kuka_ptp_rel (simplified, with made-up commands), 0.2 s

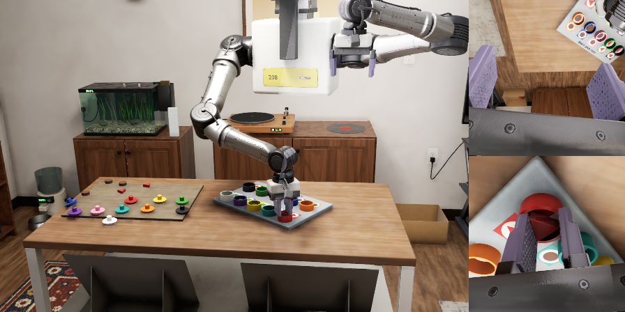R joints 57 3 -94 76 -121 78 41, 449 77 52, 0 0 -100, 59 -81 0, 25. L joints 107 57 -84 113 107 -104 59, 448 280 502, 0 0 -100, 0 -100 0, 94. Torso joints 717. Base. Camera 1875 496 705, -88 -36 -30, -37 93 -3

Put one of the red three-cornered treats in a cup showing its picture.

R: GRIP(37.5)
